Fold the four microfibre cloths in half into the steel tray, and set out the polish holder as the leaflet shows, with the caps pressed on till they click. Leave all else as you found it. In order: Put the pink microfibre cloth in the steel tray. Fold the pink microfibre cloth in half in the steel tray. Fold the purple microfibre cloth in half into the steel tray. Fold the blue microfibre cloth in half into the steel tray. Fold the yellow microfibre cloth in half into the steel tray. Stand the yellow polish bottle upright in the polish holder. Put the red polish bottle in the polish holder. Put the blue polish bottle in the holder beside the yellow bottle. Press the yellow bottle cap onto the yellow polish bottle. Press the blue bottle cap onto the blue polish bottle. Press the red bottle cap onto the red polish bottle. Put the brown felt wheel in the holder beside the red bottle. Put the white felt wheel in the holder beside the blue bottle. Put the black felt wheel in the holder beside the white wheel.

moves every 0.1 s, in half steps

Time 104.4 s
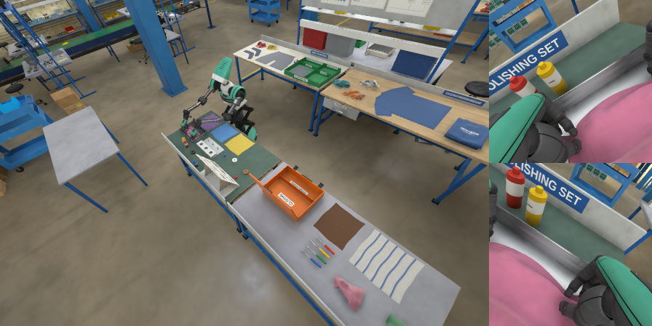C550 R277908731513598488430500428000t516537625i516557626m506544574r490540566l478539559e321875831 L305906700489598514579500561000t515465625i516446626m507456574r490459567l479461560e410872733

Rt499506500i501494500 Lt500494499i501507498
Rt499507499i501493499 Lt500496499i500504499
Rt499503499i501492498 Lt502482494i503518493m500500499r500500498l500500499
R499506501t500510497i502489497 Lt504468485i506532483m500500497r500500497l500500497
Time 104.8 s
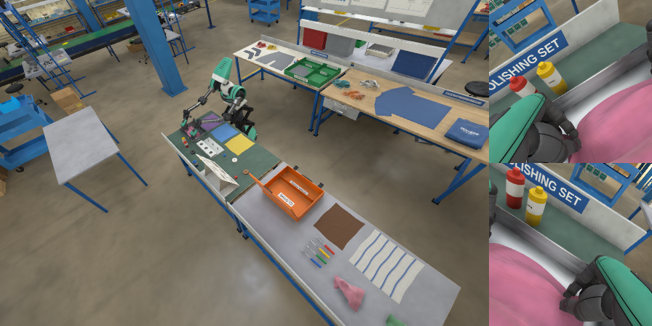C550 R277907731513598488430500428000t516539626i516554626m506544574r490540566l478539559e321875831 L305906700489598514579500561000t515463625i517449626m507456573r490459566l479461559e410872733

Rt502527488i505474488m500500498r500500497l501500498 Lt506457475i509541472
Rt504541478i508461477m500500497 Lt506456474i508540471m500500497r500500497l501500497
Rt505545473i509457471m500500497r500500497l501501497 Lm500500497r500500497
Rm500500497r500500497 Lm500500497r500500497l501500498
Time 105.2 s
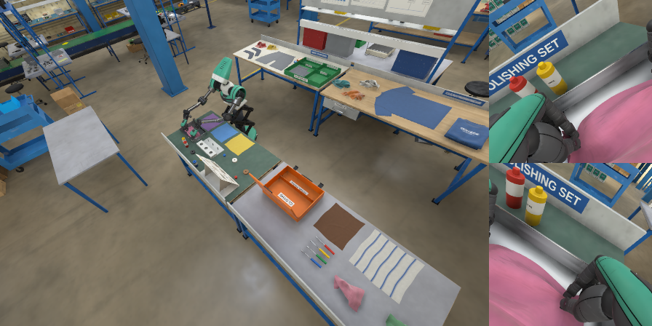C550 R277907731513598488430500428000t516541625i516553626m506544571r490540564l479539557e321875832 L305906700489598514579500561000t514463625i517451625m507456570r490460562l479461556e410872733

Rm500500497r500500497l501500498 Lm500500497r500500497l500500498
Rm500500497r500500497l500500498 Lt507456475m500500497l500500498
Rm500500497r500500497l500500498 Lm500500497r500500497l500500498
Ri510455471m500500497l500500498 Lm500500497l500499498
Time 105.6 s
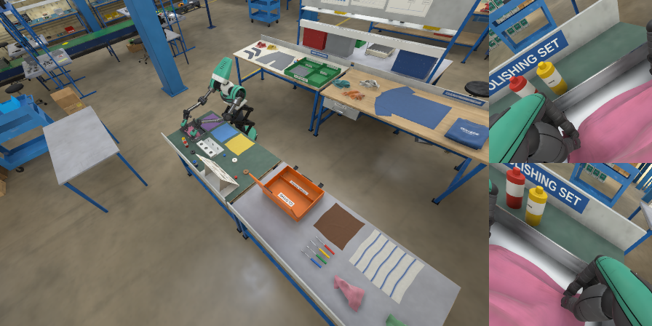C550 R277907731513598488430500428000t516543624i516556627m506544568r490540560l479540554e321875832 L305906700489598514579500561000t514462625i517450625m507456566r490460559l479460553e410872733

Rm500500497r500501497l500501498 Li509541471r500499498
Rt506540475m500500497l500501498 Lm500499498l500499499
Rl500501498 L500506497r499499499l500499499
Rm500501498r499501499 Lr499499499
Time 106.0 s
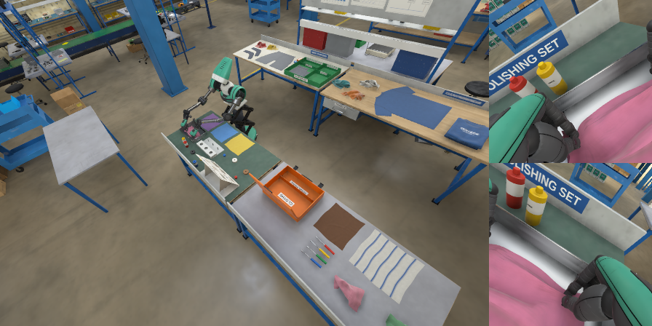C550 R277907731513598488430500428000t516544624i516556627m506544564r491541557l479541552e321875832 L305906700489598514579500561000t514462625i517450625m507455563r490459557l478459551e410872733

Rr499501499l500501499 Ll500499499
R499504501 L501504499r500499499
R499498501r500501499 L501500499r500499499
R499490501 L501492499r500498499
R500478503r500501499 L503480500
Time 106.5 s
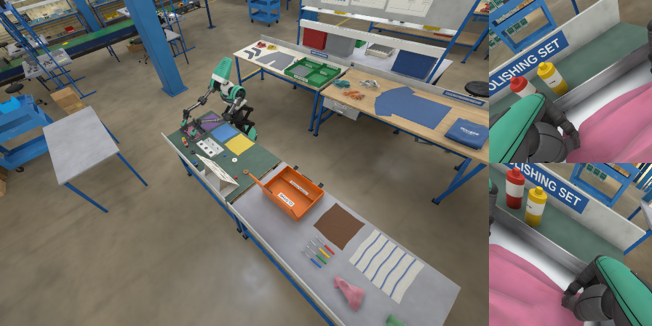C550 R277906731513598488430500428000t516544624i516556627m506545563r490542556l478542551e321875832 L305905699490598514579499561000t514462625i517450625m507455563r490457556l478458551e410872733

R503468503500502503500 L504470501499500501500
R504462504 L504464504
R506462505 L506464505499500501500t511474484i505520483
R506464505499500501500 L504464504499500501500t510480488i502511491
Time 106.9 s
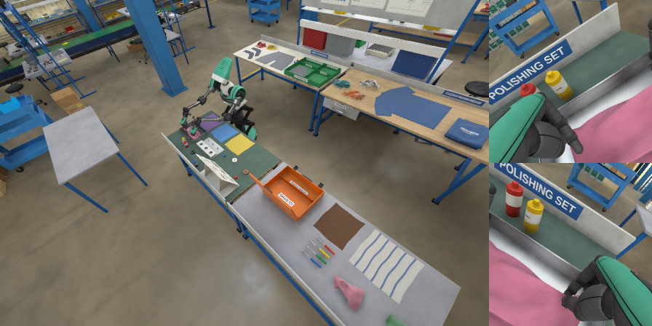C550 R278899732511599488430499429000t516545624i516556627m506545563r490543556l478542551e319873832 L306898700489598513579501561000t509441615i522476612m507453562r490457556l478458551e411872732

R506466505 L506464505499500501500
R507464507497500500500 L506462505497502503500t508496500i499494504m500502502r500501501l500500501
R507464507497500500500 L507464507t507491497i500501500r500501502l501501502e511492486
R507464507497500503500 L507466507499500501500t507491496i500500501r500500501l501501501e509490484
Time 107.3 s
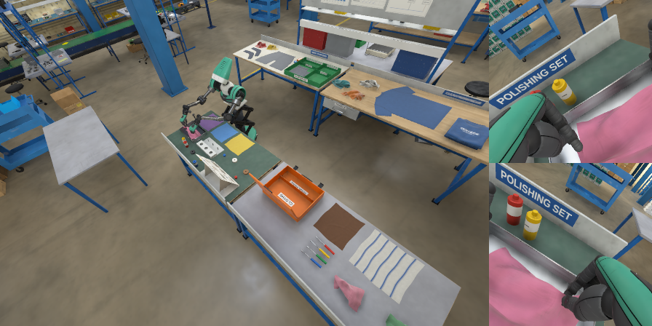C550 R279891734510598486430497429000t516544624i516556627m506545563r490543556l478542551e318873833 L308890701487598511579503561000t510442618i521471616m506453563r490458557l478459552e412871730

R510464507 L509466508499500501500t505509504i498483509m500501499r500499498l500499498
R510466507499498501500 L509466508499500501500t504514506i498481509m500502501r499500500l500499500
R509470508499498501500 L507468507499500501500t504513505i499482509m500503503r500501502l500501502
R504478507499500501500 L506478505t505513504i499482507m500503505r500502505l501502504
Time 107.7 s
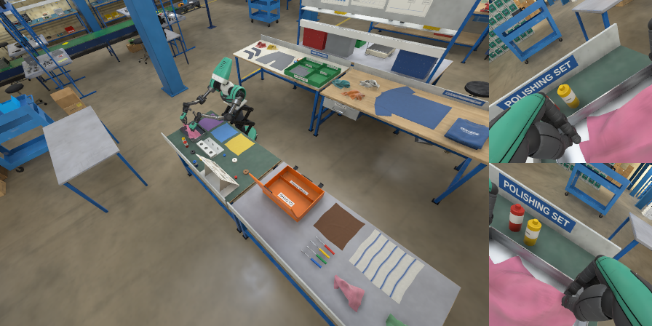C550 R281884735509598485430495429000t516544624i516556627m506545563r490543556l478542551e317872834 L309883703486598510579505561000t509451621i519460622m506455565r490458558l478459553e413869728

R503488503 L504486504t504509502i500488504m500502506r500502505l501502505
Lt504505501i501492503m500501505r500501504
Lm500500502r500500501l500500501
Lm500500499
Lr500500499
Lr500500499l501500499
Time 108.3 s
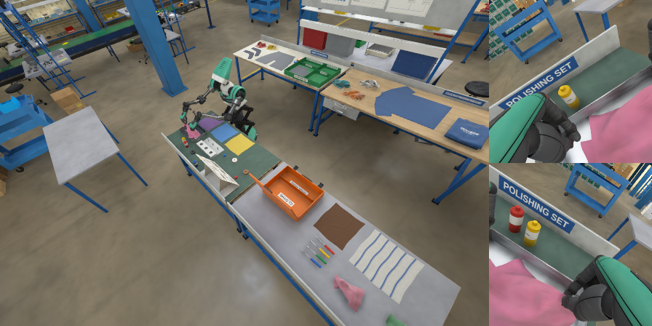C550 R281883735509598485430495429000t516544624i516556627m506545563r490543556l478542551e317872834 L310882703486598510579505561000t509452620i520456623m506457569r490459561l479460555e413869728

Lt503504502
R501500501 Lt502504501i501494502
Li501494503
hold
Li501496502
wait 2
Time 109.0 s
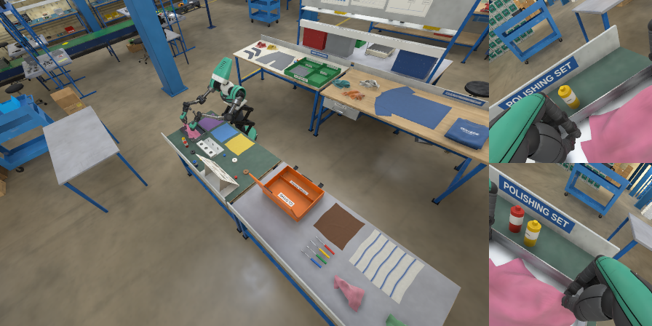C550 R281884735509598485430495429000t516544624i516556627m506545563r490543556l478542551e317872834 L310882703486598510579505561000t510456621i521451625m506457569r490459561l479460555e413869728

R503498503 L497500503t502505501i500497501
R507498507 L493502504500504500500t501514502i498487503m500500503r500500502l500500502
R515500514 L487508507500508500500t501521502i497479502m500500505l500501504
R519500521 L482512510501510501500t501518501i497480500m500500505r500500502
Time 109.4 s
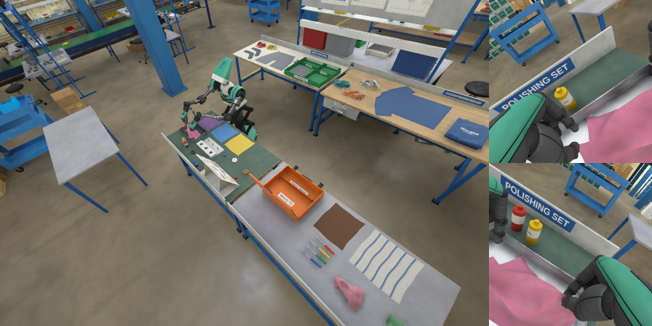C550 R283883737508598484430495429000t516544624i516556627m506545563r490543556l478542551e317873836 L308884704486598511582505558010t511472623i519436628m506457572r490459563l479461558e412869729

R522500523 L479516513503512500500t502511501i498488499r500500502l500500502
R523500525 L479518513501512499500t502504501i499495499r500500502l500500501
R526502525 L479520513501512499500i498500499r500500502
R526504525 L479522511500514500500t501499500
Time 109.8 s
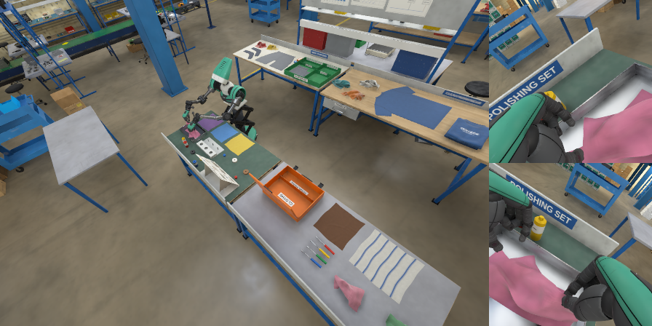C550 R288884743508598484430495429000t516545624i516556627m506545563r490543556l478542551e318876841 L303888707488598514587503550021t513479624i517429626m506457574r490459565l478461559e409868730

R525504523 L479524508501514499500t501499500r500501501
R525506520 L480526506501512499500
R523508522 L483526506501512499500t501499501i499500500
R523508522 L483526506501512499500t501499501i498501500
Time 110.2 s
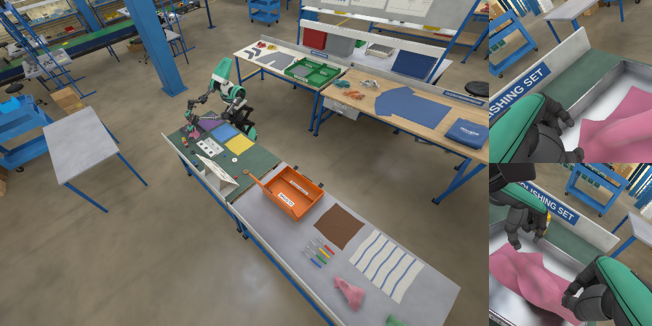C550 R293885747508598484430495429000t516545624i516556627m506545563r490543556l478542551e319879846 L299893708491598516591502541020t514477624i516429626m506457574r490460566l478461559e405866733

R519506515 L487522502500510497500
R512506511 L493514502
R506502505 L497508500500502500500
Li500500499
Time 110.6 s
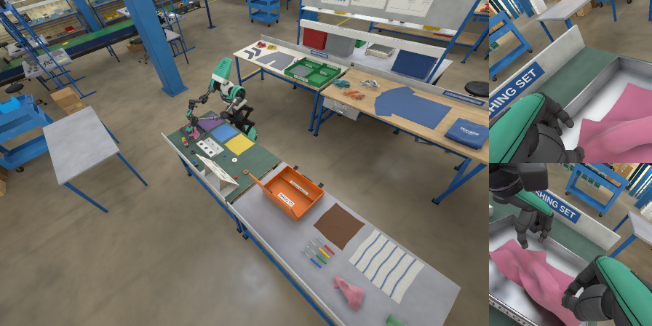C550 R295886749508598484430495429000t516545624i516556627m506545563r490543556l478542551e319881848 L297896709493598516593500537019t515477624i515429626m506457574r490460566l478461559e403865734

hold
hold
L497500503t500499500i500501500
L492504506499498499500t501495499i501504499m500500499
L485508510497494497500t500499500i500501500m500499500
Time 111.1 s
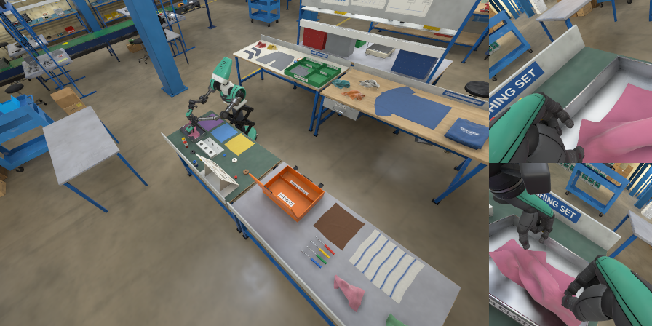C550 R296886749509598484430495429000t516545624i516556627m506545563r490543556l478542551e319881848 L296897709493598516593500538017t515476624i515431625m506457574r490460566l478461559e402864735

L479512513497492497500m500500501
L479516511496490499500m500500501
L483518509496490499500
L490522505
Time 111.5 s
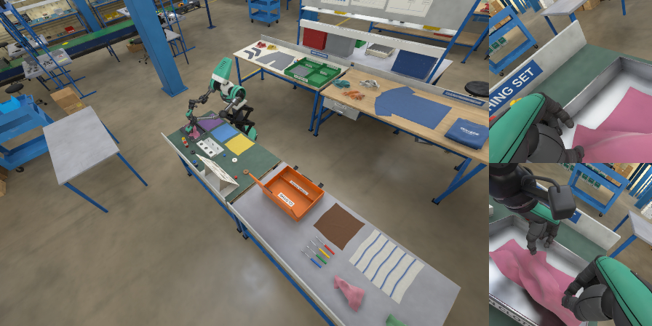C550 R295886749509598484430495429000t516545624i516556627m506545563r490543556l478542551e319881848 L292900711494599513590500544017t515475624i515430625m506457575r490460566l478461559e399863738

L494524503499496499500
L497520500
L499514501500498500500
L500506500
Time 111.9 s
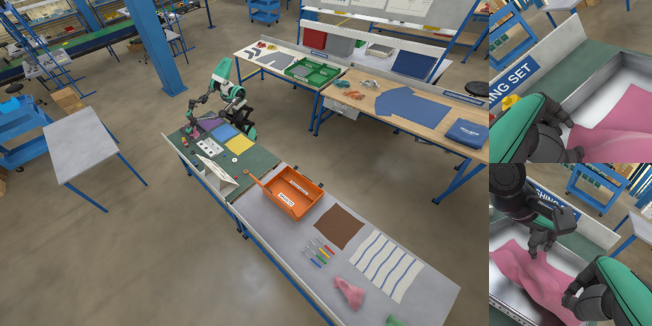C550 R296886749509598484430495429000t516545624i516556627m506545563r490543556l478542551e319881848 L291904711494599512589500546017t515476624i515430625m506457575r490460566l478461559e397863739

hold
hold
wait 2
L500502500
L500506500
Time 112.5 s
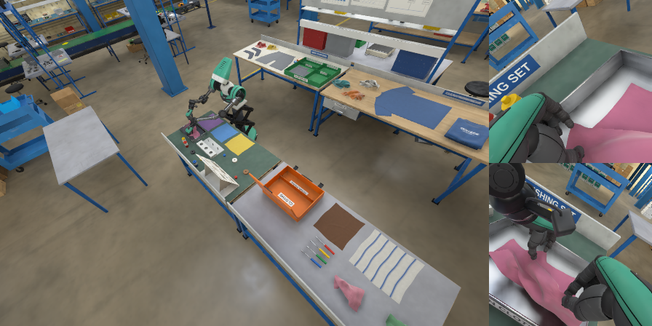C550 R296886749509598484430495429000t516545624i516556627m506545563r490543556l478542551e319881848 L291905711494599512589500546017t515476624i515430625m506457575r490460566l478461559e397863739

L500508503
L500510503
L500508503
hold
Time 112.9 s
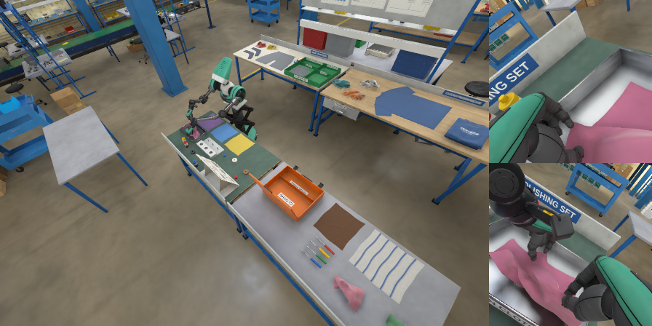C550 R296886749509598484430495429000t516545624i516556627m506545563r490543556l478542551e319881848 L291906712494599512589500546017t514475624i515430625m506457575r490460566l478461559e397864740

Lt501501500
L500506500
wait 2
Lt501500500
Lt501495499i500505499m500500499r500500499l501500499
Lt501489498i501511498m500500497r500500497l501500497
L501504499t502487497i502513497
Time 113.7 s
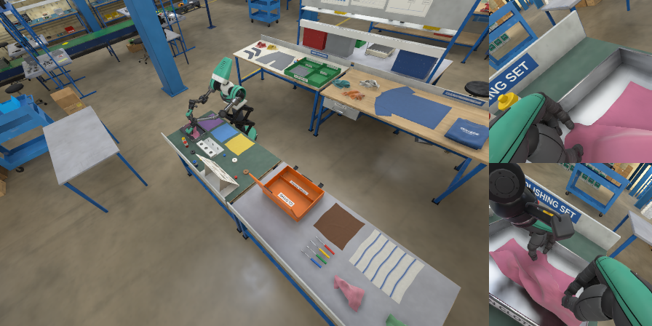C550 R296886749509598484430495429000t516545624i516556627m506545563r490543556l478542551e319881848 L291906712494599512589499546010t515471623i515435624m506457573r490460565l479461558e397864740

Lt501491498i501508498m500500497r500500497l501500497
Lt500498500i500502500m500500497r500500497l501499497
Lt499502501i499497501m500500497
Lt499504502i499496502m500500497r500500497l500499498
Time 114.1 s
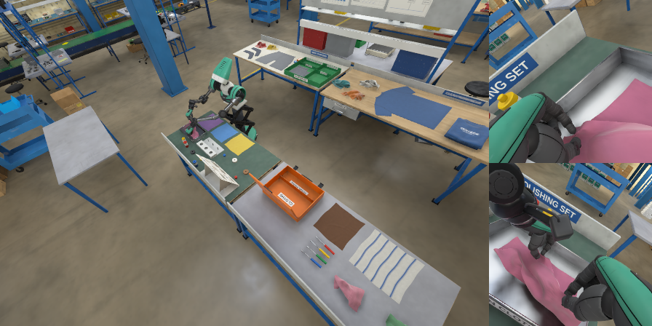C550 R296886749509598484430495429000t516545624i516556627m506545563r490543556l478542551e319881848 L291907712494599512589500546000t516464622i516442623m506457569r490460561l479460555e397864740

Lm500500497r500499498
L500502500m500499499r500498499
Lm500500501r500499501l500500502
Lt499499500i500503499m500500503r499500502
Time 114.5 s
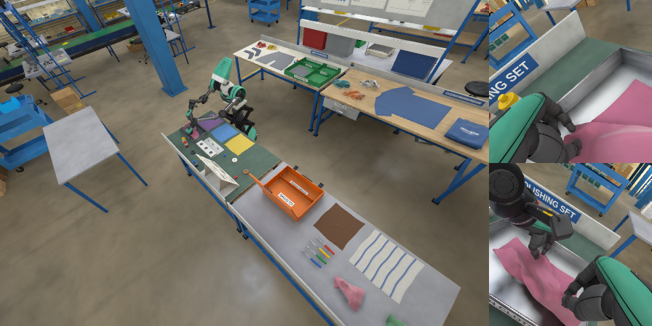C550 R296886749509598484430495429000t516545624i516556627m506545563r490543556l478542551e319881848 L291906712494599512589500546003t516466623i516439625m506456568r490459560l479460554e397864740

Lt500493498i501508497m500500501r499500501l500500501
Lt501487496i502514495m500499498r500499498l500499499
Lm500500497l500499498
L500502500i501507498m500500497r500499497l500499498
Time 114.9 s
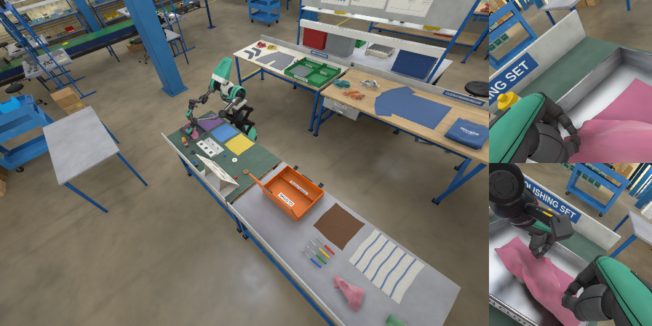C550 R296886749509598484430495429000t516545624i516556627m506545563r490543556l478542551e319881848 L291907712494599512589500546000t516461622i517445622m507456566r490458559l478459554e397864740

L500504500i501508498m500500497r500499497l500499498
Lt500491497l500499498
Lt500490497i501509497m500499498
hold
Lt501489497i502510497
Lm500500499r499499499
L500502500t501488496
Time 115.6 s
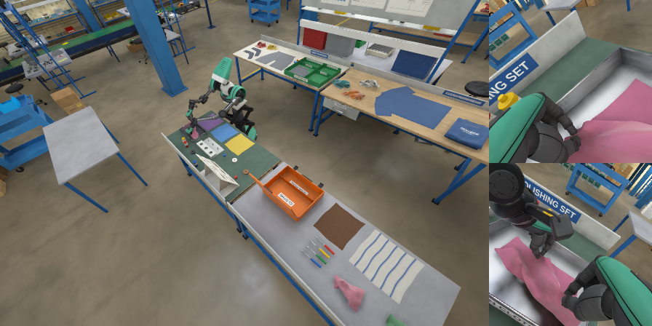C550 R296886749509598484430495429000t516545624i516556627m506545563r490543556l478542551e319881848 L291906712494599512589500546000t516461623i517446624m507455563r490457556l478458551e397864740

R499500499 L501498501i501511496
R496500499 L503492500t500487495e505496491
R493500496 L507480498e509492484
R491498495 L510472498i502512495e512496484
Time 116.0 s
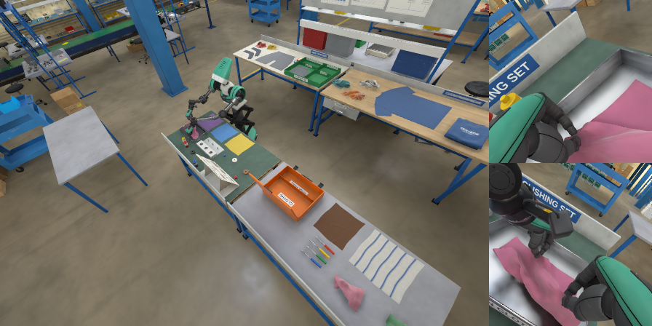C550 R295886749509598485430495429000t516545624i516556627m506545563r490543556l478542551e319881848 L292905711494599512589500546000t516461623i516446624m507455563r489457556l478458551e398863738

R493498493 L511472500e514502485
R493498493 L513472498499500501500e514506485
R490498493 L515472495
R490496493 L517472494500500503500
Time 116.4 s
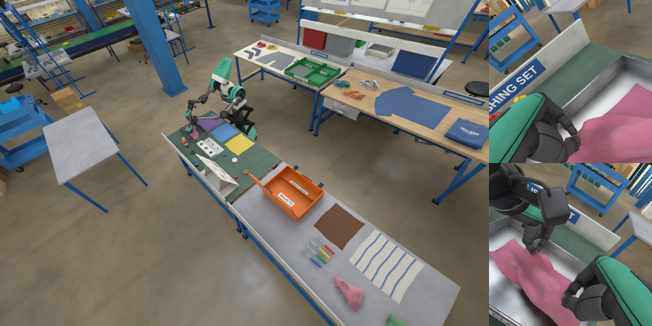C550 R293886747509598485430495429000t516545624i516556627m506545563r490543556l478542551e319880846 L295899711493599511589501546000t516461623i516446624m507455563r489457556l478458551e402864735

R490496493 L520474494
R488496492 L521476495499500501500
R488496492 L522478494499500501500
R491496495 L521482492
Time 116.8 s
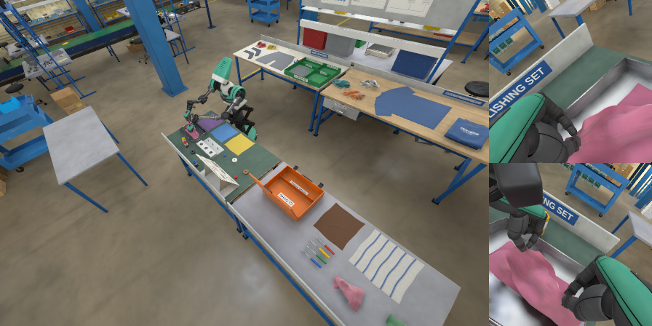C550 R290885745509598484430495429000t516545624i516556627m506545563r490543556l478542551e318879845 L299894710492599511589503546000t516461623i516446624m507455563r489457556l478458551e406866732

R493498496 L515488495
L510492498500500500500
R499498499
hold
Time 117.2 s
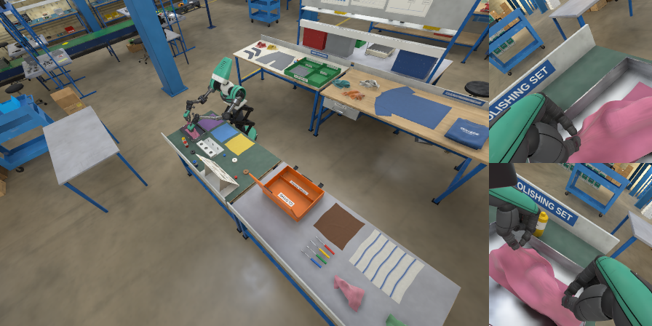C550 R289885745509598485430495429000t516545624i516556627m506545563r490543556l478542551e318878844 L301892709491599511589503546000t516461623i516446624m507455563r489457556l478458551e408867730

L500500500
hold
hold
hold
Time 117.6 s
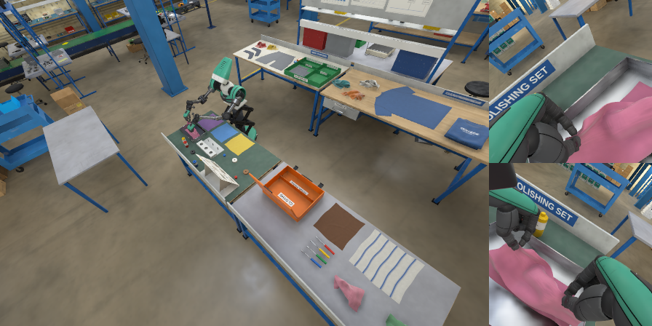C550 R289885745509598484430495429000t516545624i516556627m506545563r490543556l478542551e318878844 L301892709491599511589503546000t516461623i516446624m507455563r489457556l478458551e408867730

hold
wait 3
R501498501 L504496501501498501500
R501496501 L508492500500496503500
R501492501 L516484498500494503500
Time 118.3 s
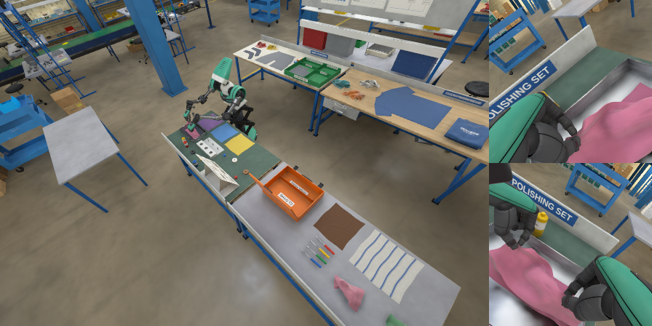C550 R289885745509598485430495429000t516545624i516556627m506545563r490543556l478542551e318878844 L302891709490599511588504548000t516461623i516446624m507455563r489457556l478458551e409867730

R503490503499500501500 L523480496502492504500
R504488504 L527478498502490504500
R503488506e495494509 L528478502503490503500
R503488506497500500500 L527476503504490504500
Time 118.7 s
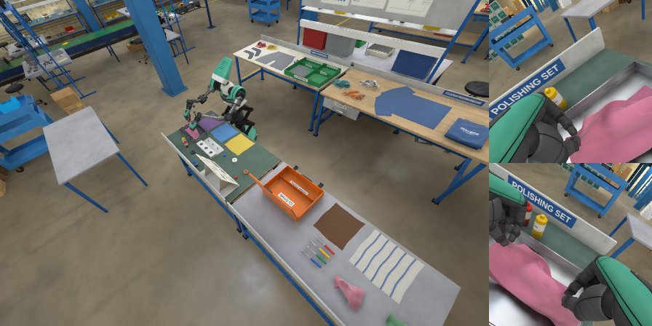C550 R290882746508598484430494429000t516545624i516556627m506545563r490543556l478542551e317877844 L308886709486598512584505554000t516461623i516446624m507455563r489457556l478458551e414870728

R504490504 L527476503503490506500
R506490505 L527480503502490504500
R506488505 L526480505502490504500
R506488505499498501500 L526480508503490503500
